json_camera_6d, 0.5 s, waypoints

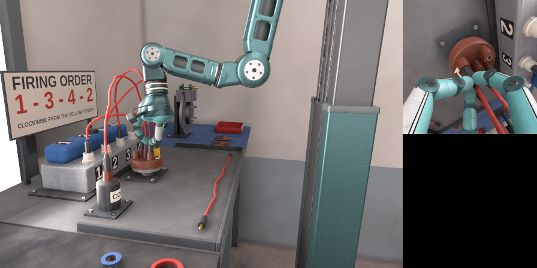R -148 21 841, -22 79 57, -41 -61 68, 2, tips 0 -3 146, 11 6 150, -11 6 150. Base. Camera 1130, 2 -98 -22
{"arm": {"position": [-0.148, 0.021, 0.841], "rotation": [-0.885, 0.090, -0.458, -0.413, -0.606, 0.680], "gripper": 0.002, "thumb": [0.000, -0.003, 0.146], "index": [0.011, 0.006, 0.150], "middle": [-0.011, 0.006, 0.150]}, "base": [0.000, 0.000, 0.000]}

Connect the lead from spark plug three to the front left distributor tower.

{"arm": {"position": [-0.149, 0.018, 0.841], "rotation": [-0.884, 0.104, -0.455, -0.423, -0.591, 0.687], "gripper": 0.000, "thumb": [0.000, -0.002, 0.147], "index": [-0.001, -0.001, 0.143], "middle": [0.002, -0.001, 0.143]}, "base": [0.000, 0.000, 0.000]}
